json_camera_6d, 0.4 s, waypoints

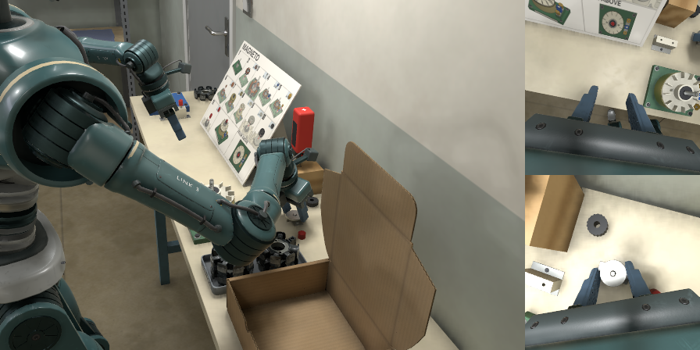R 77 88 1275, 25 64 73, 76 34 -56, 41. L -211 -113 1347, 32 76 57, 33 47 -82, 47. Base. Camera 720, 3 -87 -49
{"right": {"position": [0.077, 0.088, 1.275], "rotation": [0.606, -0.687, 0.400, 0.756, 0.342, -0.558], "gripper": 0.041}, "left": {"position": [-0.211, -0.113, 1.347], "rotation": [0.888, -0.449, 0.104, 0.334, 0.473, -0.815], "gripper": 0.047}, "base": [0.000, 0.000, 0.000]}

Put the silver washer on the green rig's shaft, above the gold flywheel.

{"right": {"position": [0.071, 0.066, 1.264], "rotation": [0.601, -0.686, 0.411, 0.762, 0.336, -0.553], "gripper": 0.029}, "left": {"position": [-0.211, -0.113, 1.347], "rotation": [0.888, -0.449, 0.104, 0.334, 0.473, -0.815], "gripper": 0.047}, "base": [0.000, 0.000, 0.000]}
